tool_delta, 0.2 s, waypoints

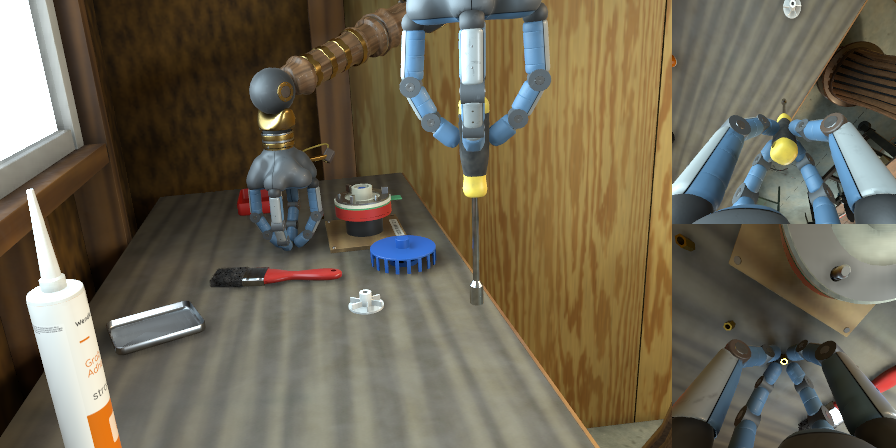R -127 420 1165, 0 100 -1, -18 -1 -98, 19, tips 0 -20 178, 19 0 178, 0 19 178, -19 0 178. L 130 133 652, 0 100 0, 21 0 98, 26, tips 0 23 177, 22 0 178, 0 -23 178, -21 0 177. Base. Camera 1383, -3 32 95, 100 9 0

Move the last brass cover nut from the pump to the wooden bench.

R500500496500500500501t500500501i501500502m500501501r499500501 L500500500500500500485t500484491i484497492m501524486r515501492 B500500500
